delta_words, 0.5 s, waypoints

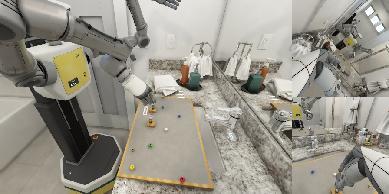R 14 353 500, 39 89 25, 58 -3 -82, 0, tips 18 39 123, 19 61 124, 7 47 73, -10 44 65. L 112 -39 838, 26 19 -95, -88 -35 -32, 104, tips 9 10 133, 25 -112 135, 7 -113 135, -11 -113 131. Base. Camera 512, -1 55 83, 100 2 0

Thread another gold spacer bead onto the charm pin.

R down 25 near 1 tipaway 0t500504499i501496498m500500500r500500500 L left 1 tipaway 0
